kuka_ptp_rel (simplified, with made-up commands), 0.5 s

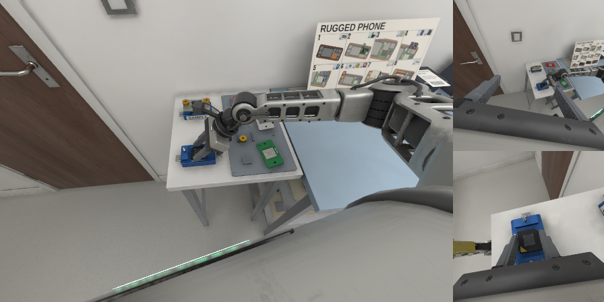R joints 61 42 -86 107 -103 42 -18, 414 -21 900, 13 64 -76, 98 -20 0, 43. L joints 39 110 32 118 -45 83 12, 259 258 1410, 71 -40 -58, -55 -83 -10, 110. Torso joints 469. Base. Head -17 56. Camera 108 -21 1330, 53 -17 -83, -30 -95 0

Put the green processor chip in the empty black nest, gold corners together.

R: PTP_REL {A1 0.92, A2 0.38, A3 0.54, A4 1.08, A5 0.45, A6 1.00, A7 0.73}
R: GRIP(53.7)
